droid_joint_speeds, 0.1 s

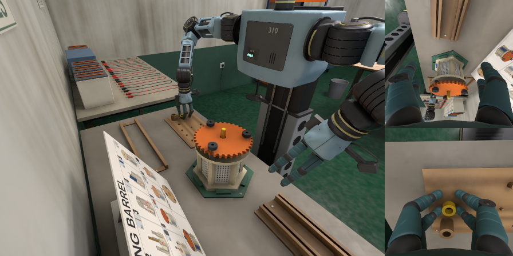R joints 86 88 -132 130 -124 57 143, 271 -327 24, 1 0 -100, 0 100 0, 21, tips 19 -19 131, 19 18 131, -19 20 131, -19 -21 131. L joints 84 109 -91 130 -70 71 26, 319 330 215, 7 -42 -91, 98 17 0, 112, tips 19 66 131, 19 -66 131, -19 -66 131, -19 66 131. Torso joints 736. Base. Camera 704 511 538, -42 -73 -54, -86 50 -1

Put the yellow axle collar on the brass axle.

[0.11, 0.23, 0.12, 0.19, 0.12, 0.23, -0.15, 0.85, 0.000, 0.028, -0.010, 0.000, -0.062, -0.020, 0.000, -0.056, -0.018, 0.000, 0.056, -0.018, 0.00, 0.00, 0.00, 0.00, 0.00, 0.00, 0.00, 0.00, 0.000, 0.000, 0.000, 0.000, 0.000, 0.000, 0.000, 0.000, 0.000, 0.000, 0.000, 0.000, 0.000, 0.000, 0.000, 0.00]
